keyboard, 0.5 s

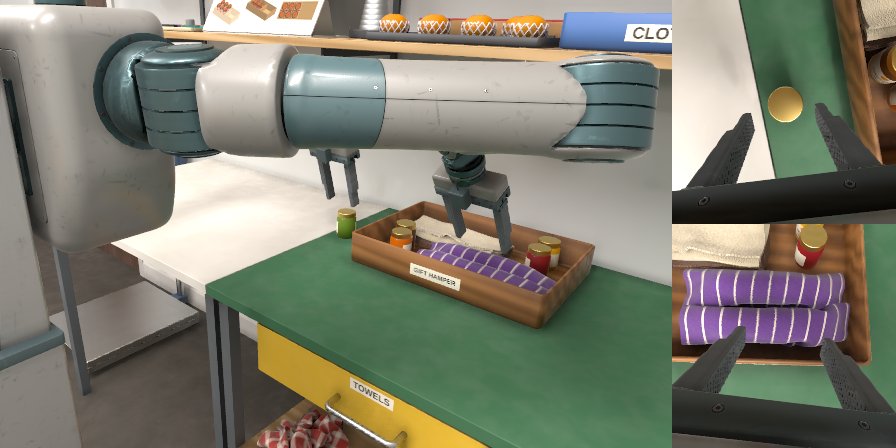R 299 383 941, 36 86 35, 70 0 -72, 90. L 27 417 1278, 19 96 20, 73 0 -68, 74. Base. Camera 529, 1 36 93, 100 -3 0

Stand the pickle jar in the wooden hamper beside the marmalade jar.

L> d11 f55 w11 x3
